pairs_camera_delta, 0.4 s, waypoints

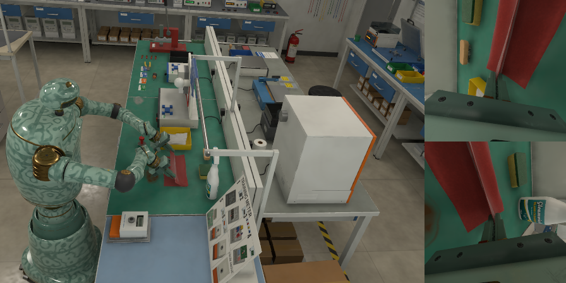R -208 180 1866, 63 57 52, 77 -56 -32, 2. L -232 53 2045, 63 58 52, -77 56 31, 2. Base. Camera 2107, 9 -81 -58

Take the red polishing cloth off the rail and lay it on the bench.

R: position x=-20 y=+19 z=+9 rotation rx=-0.1 ry=+0.2 rz=-0.4 grip=+3 | L: position x=-18 y=+17 z=+8 rotation rx=+0.2 ry=+0.4 rz=-0.5 grip=-2 | base forward=+0 left=+0 turn_left=+0.0
